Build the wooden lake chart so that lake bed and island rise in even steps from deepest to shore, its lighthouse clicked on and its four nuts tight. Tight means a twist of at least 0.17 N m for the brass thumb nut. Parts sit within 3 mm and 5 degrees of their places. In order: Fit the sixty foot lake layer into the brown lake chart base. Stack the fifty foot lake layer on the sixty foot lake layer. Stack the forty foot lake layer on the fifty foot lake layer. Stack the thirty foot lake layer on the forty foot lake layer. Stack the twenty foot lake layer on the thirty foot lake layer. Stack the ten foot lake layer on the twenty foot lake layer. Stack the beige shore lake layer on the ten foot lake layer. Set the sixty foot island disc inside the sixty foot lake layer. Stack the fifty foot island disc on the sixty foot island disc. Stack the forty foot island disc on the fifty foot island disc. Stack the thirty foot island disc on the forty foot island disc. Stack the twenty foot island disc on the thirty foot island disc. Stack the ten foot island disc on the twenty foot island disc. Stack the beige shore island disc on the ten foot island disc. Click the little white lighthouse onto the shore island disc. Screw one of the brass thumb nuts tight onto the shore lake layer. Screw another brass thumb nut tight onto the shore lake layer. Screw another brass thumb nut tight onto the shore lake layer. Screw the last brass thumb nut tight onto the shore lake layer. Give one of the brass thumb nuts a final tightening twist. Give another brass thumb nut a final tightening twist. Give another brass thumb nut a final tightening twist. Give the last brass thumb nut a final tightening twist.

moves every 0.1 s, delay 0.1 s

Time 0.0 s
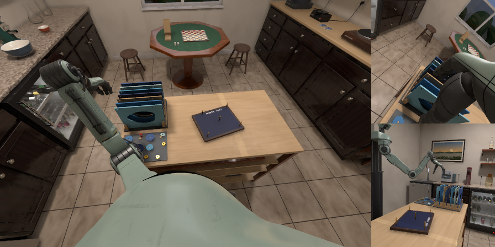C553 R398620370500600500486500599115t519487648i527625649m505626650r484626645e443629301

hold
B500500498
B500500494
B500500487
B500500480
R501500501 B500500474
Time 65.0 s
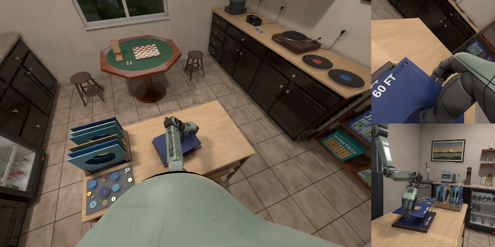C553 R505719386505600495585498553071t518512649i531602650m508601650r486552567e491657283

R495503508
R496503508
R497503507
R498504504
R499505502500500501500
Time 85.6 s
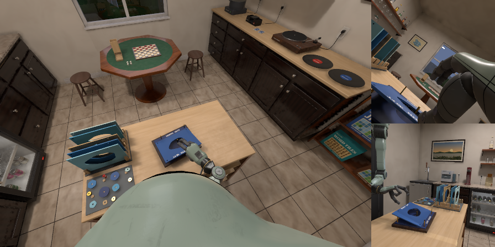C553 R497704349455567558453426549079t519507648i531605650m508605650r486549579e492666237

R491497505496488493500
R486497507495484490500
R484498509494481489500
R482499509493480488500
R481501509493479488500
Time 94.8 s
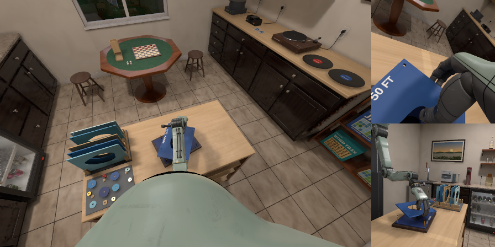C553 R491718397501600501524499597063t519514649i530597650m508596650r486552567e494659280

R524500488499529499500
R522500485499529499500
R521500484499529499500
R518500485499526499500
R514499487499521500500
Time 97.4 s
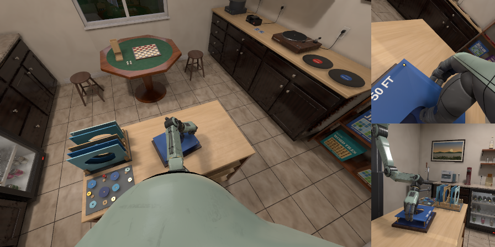C553 R504724390503600498585498553063t519514649i530597650m508596650r486552567e491656287

R500503500499500501500
R500507500
R500511500
R500513500
R499512500501500499500
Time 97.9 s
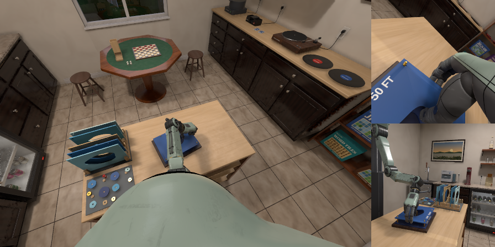C553 R504728390503600498585499553063t519514649i530597650m508596650r486552567e491655288

R499508499
R499505499501500499500
R500503499501500499500
hold
hold
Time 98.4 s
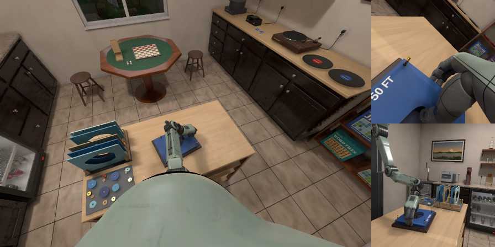C553 R504731390506600500584495553063t519514649i530597650m508596650r486552567e490655288

hold
R500500500500501500500t502522497i500489499m499490498
Rt500501500i500499500m500499500
R500500500500500500500t500499500i500501500m500501500
hold
R500499500t500501500i500501500m500501500
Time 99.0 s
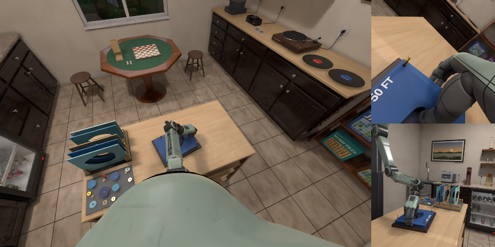C553 R504732390506600500585495553067t518511649i531598650m508597650r486552567e490655288

R500498500t501500500i500501500m500501500
R500495500t500497500i500505500m500505500r500500501
R500490500t501494500i500507500m500507500r500498506
R500480500t501497500i500505500m500504500
R500471500t501500500i500501500r500499506
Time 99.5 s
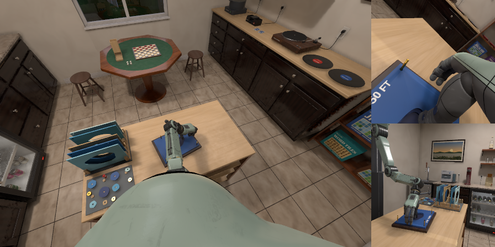C553 R504726390506600500585495553078t519507649i531605650m508604650r486550572e490656287

R500472500t500502500i500498500r500499506
R500480499r500499506
R500490499r500499505
Rt500501500
hold
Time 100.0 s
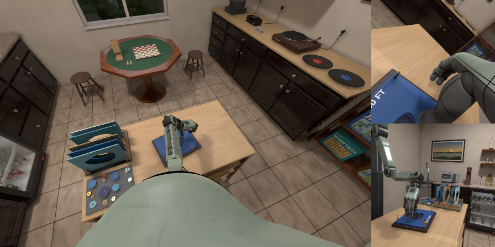C553 R504717390506600500585495553075t519509649i531603650m508604650r486549579e490656285

hold
R495498499500498500500t500502500i500498500m500498500
R489495497500496500500t500505500i500494500m500495500
R479491493500494500500t500508500i500491500m500492500
R469486490501492500500t500510500i500490500m500490500
R461483487501489500500t500511500i500489500m500489500
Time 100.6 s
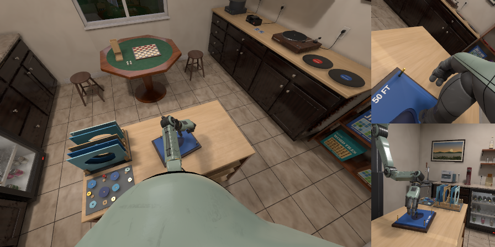C553 R499715389506600500582495557066t520513649i531597650m508599650r486549580e489657283

R456482485500488500500t500510500i500489500m500489500
R454481485500488500500t500509500i500489500m500489500
R454480486501487500500t500509500i500495500m500495500
R454480486501487500500t500503500i500496500m500495500
R454480485500487500500t500503500i500498500m500497500
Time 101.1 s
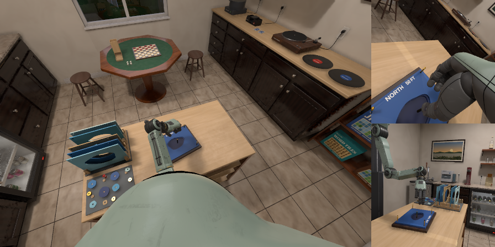C553 R473704381506600504565493576033t520529649i531581650m508583650r486549580e484661272

R454480485500487500500t500502499m500498499
R454481485500487501500t501511498i499494499m500495498r500500498
R454481486500487501500t500502500i500499500m500499500r500499500
R454481486500487500500t500504500i500498500m500498500r500500499
R454480485501487500500t499497501i500503500m500502501r500500501
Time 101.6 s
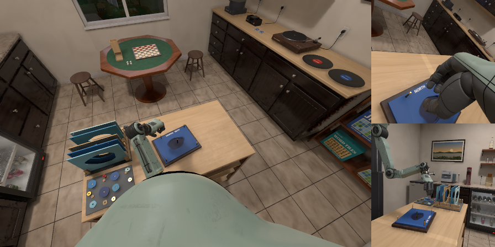C553 R447693373505600507544491589023t520536648i530577650m508578649r486548579e479661270

R454480485501487501500i500502500
R454480486500487501500
R454481486500487500500
R453484485500487500500t500499500
R453487485501487501500
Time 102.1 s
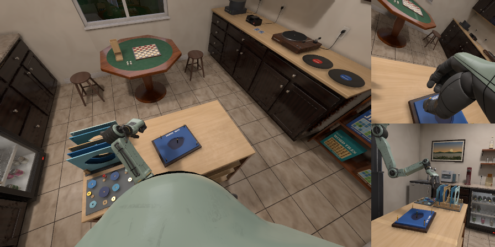C553 R424683366504599509523490597026t520534649i530579650m508579650r486549580e473659270

R452492485501487501500
R452497484500486501500
R451499484500486501500
R451500485501486501500
R451500485501486501500
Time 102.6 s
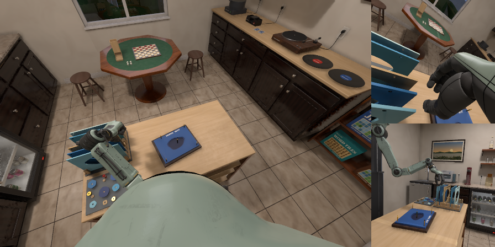C553 R397679357501599511498489599027t520533649i530579650m508579650r486549580e464657270

R452501484501486501500
R452501484501486502500
R454501485500487502500
R462501488500490501500
R472503492501492501500
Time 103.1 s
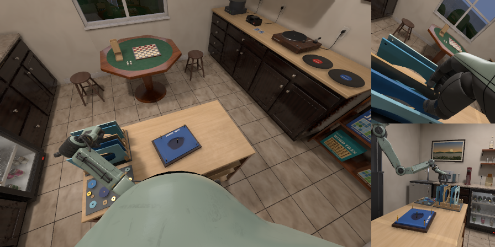C553 R370680349497599513472487595027t520533649i530579650m508579650r486549580e454652270

R484503495500495501500
R494502498500498501500
hold
hold
hold
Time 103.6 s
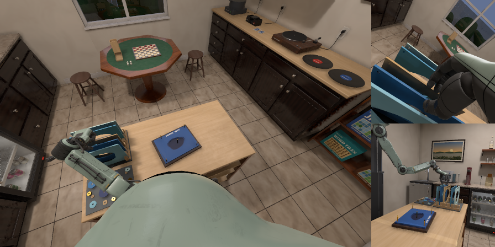C553 R362681346496599513465486593027t520533649i530579650m508579650r486549580e451651270

hold
R499503501t500503500i500498500m500497500
R499506501t500505500i500496500m500495500
R500509501
R500511500t500504500i500496500m500495500
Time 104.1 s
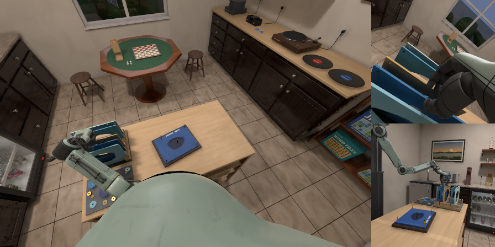C553 R362682346495599513465486593023t520535649i531577650m508577650r486549580e451651270

R500513500t500504500i500496500m500495500
R500513500t500504500i500496500m500495500
R501510500t500504500i500496500m500495500
R501508500t500504500i500496500m500495500
R501506500t500504500i500496500m500495500
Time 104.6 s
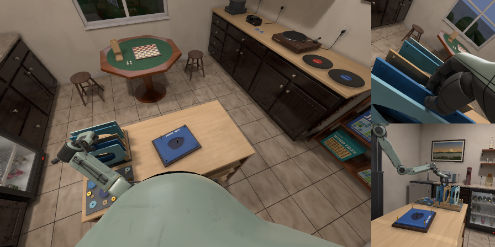C553 R362688347495599513465486593009t520542649i531571650m508569650r486549580e452652269

R500504500t500504500i500495500m500495500
Rt500499500i500495500m500501500
R500502500i500495500m500501499
Rt500508498i499498499m500495498
Rt502525491i498492496m499489495r500500497
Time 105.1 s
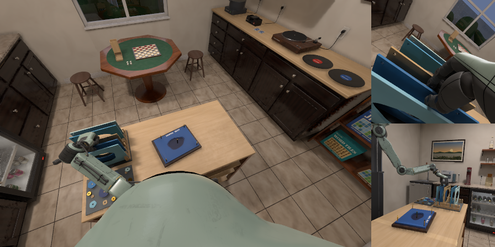C553 R362690346495599513465486593004t520542649i531565650m508566650r486549580e452652269

R500500501t504538483i497486493m498483492r500500496
R500498501t505540481i496482492m498481490
R500494500t506538481r500500497
R500486500499500500500m501481489r500500497
R500477501498500500500r500500497
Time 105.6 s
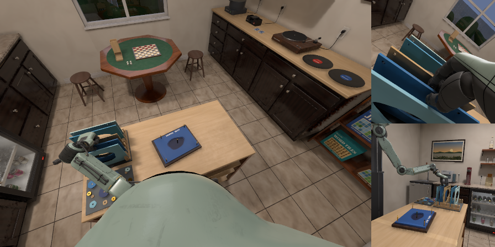C553 R362690346496599513465486593000t519546648i529565650m507565650r486549575e452652269

R501469502496500499500t505537482m498480489r500501497
R504463503495500498500i498482491r500501497
R513464506496500498500
R523471509497501498500t504537481r500501497
R535481513
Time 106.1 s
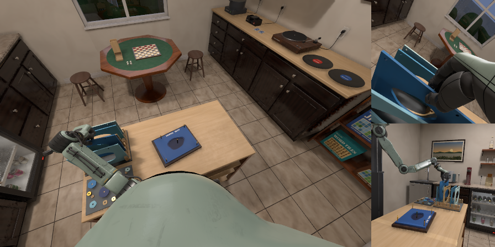C553 R365674348497600507464493593000t521546648i529566649m507564650r486550571e449649273

R544489517499500500500
R548496519t503537482m499482490r500501498
R549498519
R549499518
R549499519
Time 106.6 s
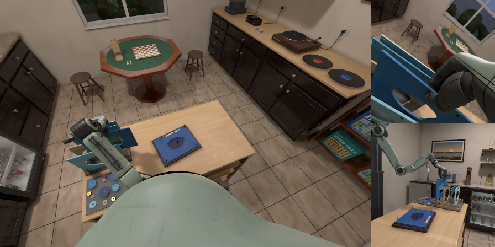C553 R390668357497600505465494593000t521546648i529565649m510564650r486551567e463654276

R549499519
R549499519
R549499519
R548499518
R548499517501500500500t501537481i498482492
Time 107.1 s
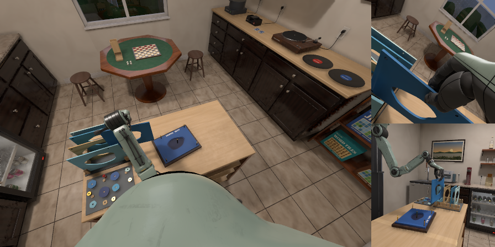C553 R415668367498600505465494593000t522546648i529565649m511564650r486551567e473657277

R547499514502500500500
R545500507506499502500
R543501500510498504500i495484493m495481489
R542504494513498505500
R540504489515497506500
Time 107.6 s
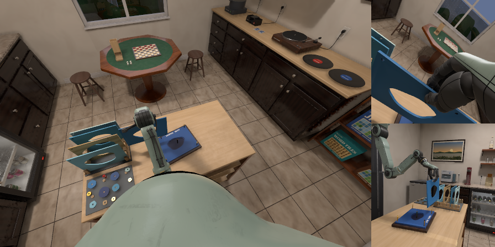C553 R440668372494599514463485592000t522546648i531565649m511564650r486551567e486661270

R539505487516497507500
R538506488517497507500t500537482i498481492
R536507489516497507500
R533508489514498507500
R530508491513498506500i495485493
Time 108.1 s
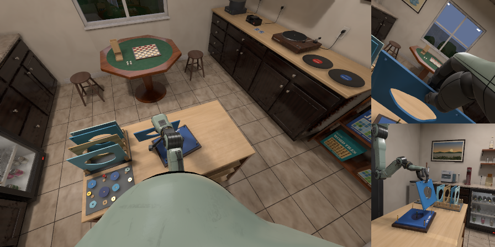C553 R461671368480589541462454580000t522546648i532565650m511564650r486551567e497666243

R527509492511498505500
R525509493510498505500
R524509493510498505500i497483492m495480488
R524509493510498505500
R524509493510498506500
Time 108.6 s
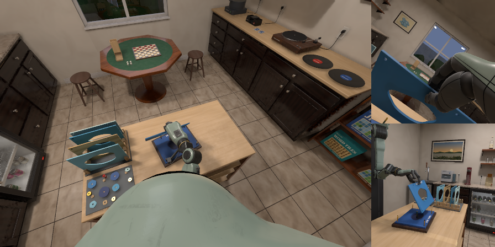C553 R476675364469575558465434567000t521546648i530565650m510564650r486551567e494665229

R524509493510498506500i496484493
R526511493511498506500
R525510493511498506500
R519506495508498504500
R511503497504499502500
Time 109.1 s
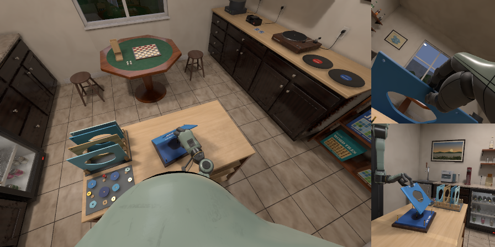C553 R489679360460558570471419551000t521546648i532565650m510565650r486551567e490665229

hold
hold
R499500500
hold
R500501500501500501500
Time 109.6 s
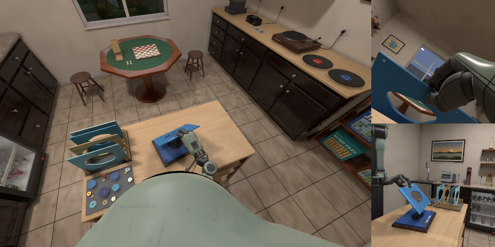C553 R492680359458555572472417548000t521546648i532565650m510565650r486551567e490665230

R499504501501500500500
R499510502
R498518503501500499500
R497525504501501499500
R497527505
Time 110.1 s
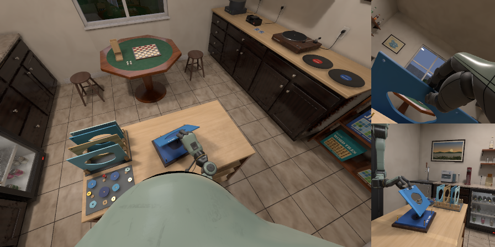C553 R492685360459555573472416547000t521546648i532565650m510565650r486551567e491665231

R497526505500500499500
R498523503
R500520500
R503518494
R506518489499500500500
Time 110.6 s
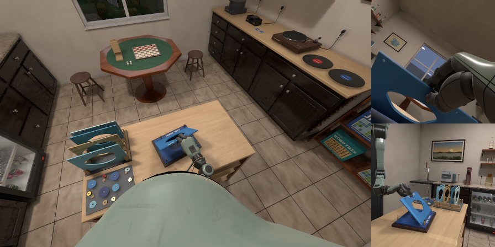C553 R490699362460555573471417547000t521546648i532565650m510565650r486551567e493666234

R507520487498500500500
R508522487497500500500
R507522488497499500500
R505520491
R504514494498500499500t502539481i496486494m497481489
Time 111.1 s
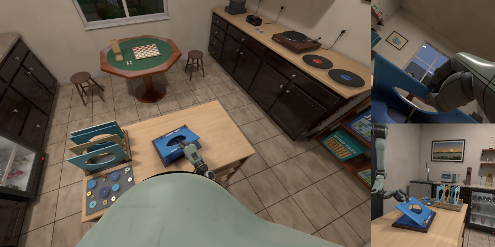C553 R494710356459557571471418549000t521545649i532564649m509564649r486551567e493666235

R502509497498500499500
R501504498
Ri496487494m499483490
hold
hold
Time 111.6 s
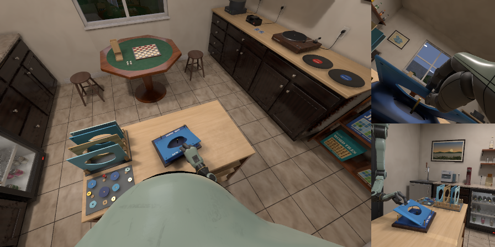C553 R495714354459558570470419550000t519544649i530563649m507563649r486551567e493666236

R500503500t502527489i499491496m500489494
R501506499t500506498i500498499m500497499
R501508499t500499500i501500500m500500501
R501511498i500501500m500501500
R501511498t500501499i500502500
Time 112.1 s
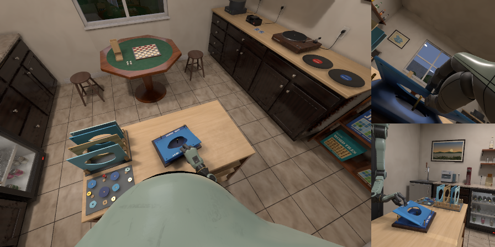C553 R496717353459558570470419550004t519541650i531564649m507564649r486551567e493666237

R501509498t500501499m500502499
R502506497t500499499i500504500m499504500
R503504496t500496499i500508500m500509500r500498505
R505500493t501492499i500512501m501512501r500499506
R506496490t501490500i500513501m501512501r500499506
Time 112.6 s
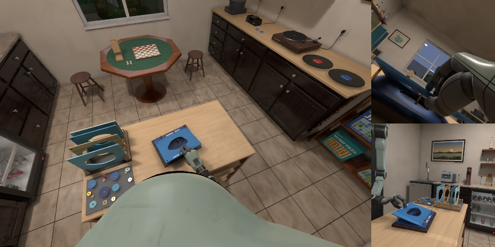C553 R497721351459558570470419550013t519538648i530571649m507571649r486550570e494666238

R506492489t500490500i500512501m501511501r500499507
R506489490t500491500i500512500m501511500r500499506
R504486494t500490500i500511500m500511500r500499505
R501484498t500489500i500511500m500511500
R499483500499499499500t500489500i500511500m500511500
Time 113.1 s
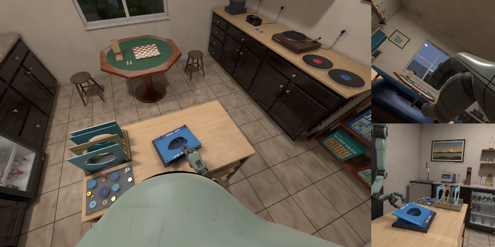C553 R500715347459559570470419550048t520523648i530590650m508589650r486549579e491665235

R498482502499496498500t500489500i500511500m500510500
R496481504498492496500i500506500m500507500
R495481506496487493500
R492485507495483490500t500499500
R488489508494480489500
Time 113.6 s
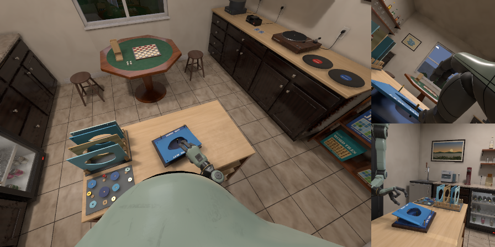C553 R497706348455566560455425549071t519511648i531601650m508601650r486548579e491665235

R485493508494479488500
R483496508494479488500
R481499508494479488500
R480500508493479488500
R480502507493479488500
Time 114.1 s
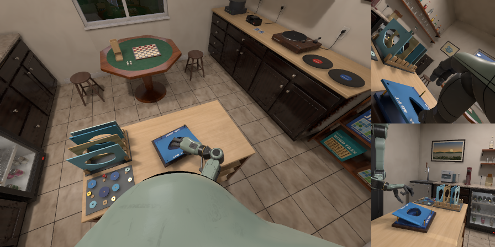C553 R488704351454582533424444532072t519511648i531601650m508601650r486548579e500666249

R479505507494479488500
R479507507494479488500
R479508506493479488500
R479508506493479488500
R479509506494480488500
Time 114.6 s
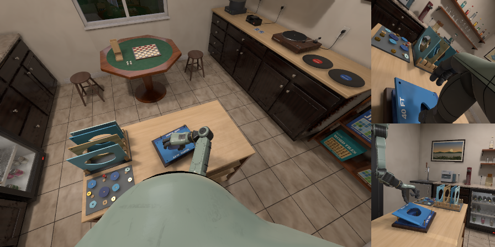C553 R477708354467594506406467503072t519511648i531601650m508601650r486548579e504662269

R479509505494480488500
R479510504494480488500
R480512504494480488500
R482513504494482489500
R483512504495484490500
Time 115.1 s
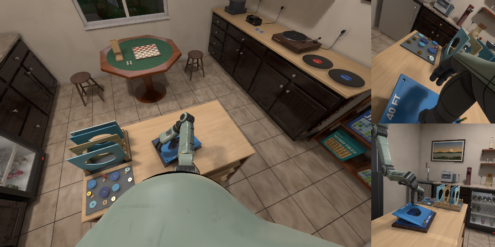C553 R467715355492599486406488469072t519511648i531601650m508601650r486548579e499654291

R485511503496485492500
R489508502497489494500
R494505501499494496500
R498502500500497498500
hold
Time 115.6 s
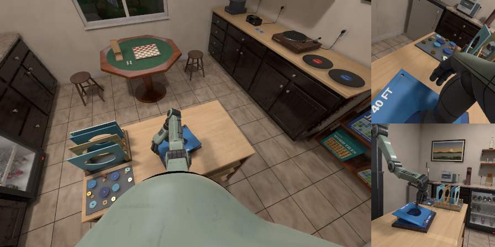C553 R462720356508598480413496450072t519511648i531601650m508601650r486548579e491645305

R500500500
hold
hold
R499502501
R498505502
R498507502500501500500
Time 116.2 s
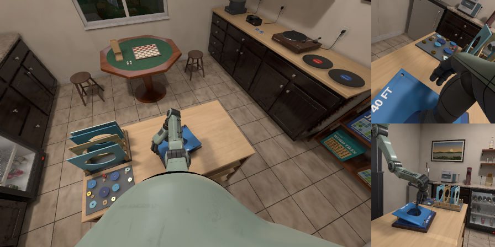C553 R462720356508598480414497450072t519511648i531601650m508601650r486548579e490644305

R499509502
R500510501
R500510499
R501507498
R501505499
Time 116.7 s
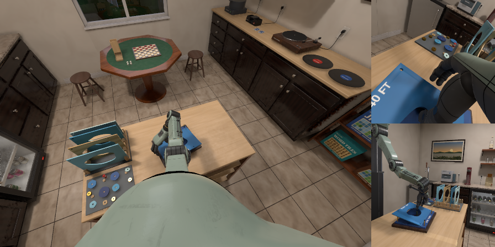C553 R461725357508598479413496450072t519510648i531601650m508601650r486548579e490642308

hold
hold
hold
R499500499t500504500i500496500m500497500
Rt500506500i500495500m500495500
Rt500501500i500495500m500495500
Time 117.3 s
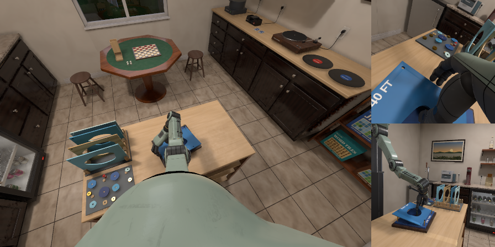C553 R461726357508598480413497450071t519511648i530601650m508601650r486548579e490642308

Ri500495500m500495500
Ri500495500m500495500
Ri501500500m500495500
Rt501509500i500498500m500498499
Rt502525498i499490499m500492498r500500497
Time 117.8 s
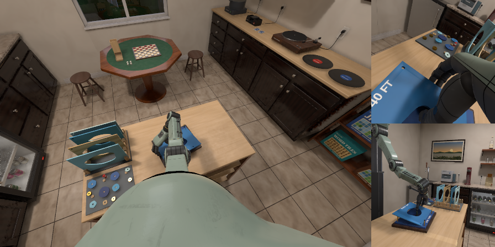C553 R461726356508598480413497450064t519511648i531595650m508594650r486548579e490642308

Rt503540492i498482497m500485495r500500496
Rt505540491i498480497m499481495
R500499499t506540490i498477495m499478494r500500497
Ri498476495r500500497
Rr500500497
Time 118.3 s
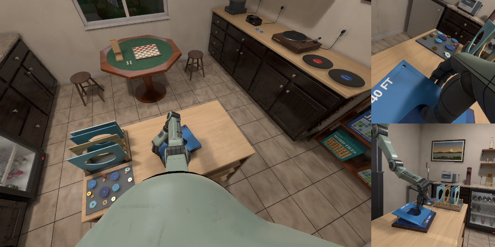C553 R461726356508598480413496450056t517518648i531593650m508593649r486548575e490642308

Rr500501497
Rt506541489r500501497
R500499500
R500498500501500500500r500501497
R500496500502500500500
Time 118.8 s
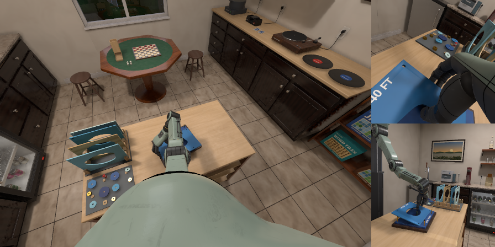C553 R461726356508598480413497450055t518518649i531592650m508592649r486550570e490642308

R500493500504500501500
R500491500507499503500i498478496r500502499
R501492499509499504500
R501492499509499505500
R501491499509499505500
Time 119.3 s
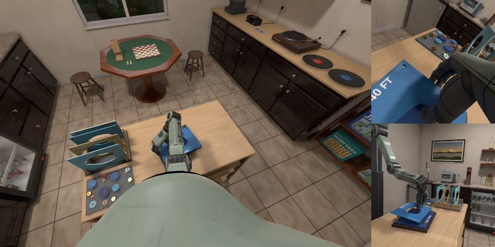C553 R461723357504599490414498449055t519517649i531592650m508591649r486552568e491649299

R502490499508499504500
R502491500506499503500
R501493501
R501496500
R500498500500500500500
